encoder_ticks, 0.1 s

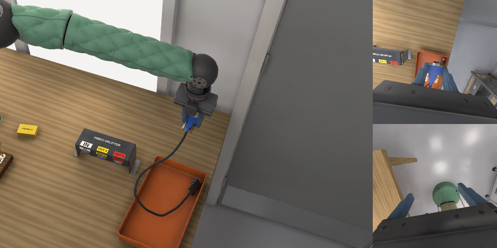R joints 94 24 -92 113 -87 88 -91, 637 78 239, 0 0 -100, 0 -100 0, 110. L joints -51 113 37 73 108 -79 76, 769 798 252, 0 0 -100, 98 -20 0, 33. Torso joints 683. Camera 781 22 1252, -2 60 -80, 98 17 10
3117,2317,1001,3330,1056,3050,1012,110,1465,3328,2473,2879,3277,1154,2908,33,683

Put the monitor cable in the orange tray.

3117,2317,1001,3330,1056,3050,1012,110,1457,3330,2440,2902,3285,1201,2922,0,683
